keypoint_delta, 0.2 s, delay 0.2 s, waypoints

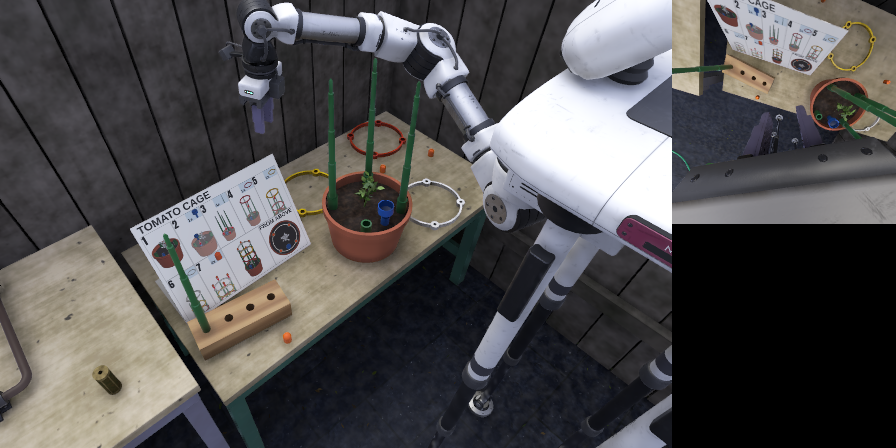R -160 585 824, -7 100 1, 31 1 95, 34. Base. Camera 1153, 0 74 67, 100 0 0

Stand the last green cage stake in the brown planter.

R430529416495499500489499502 B500500500
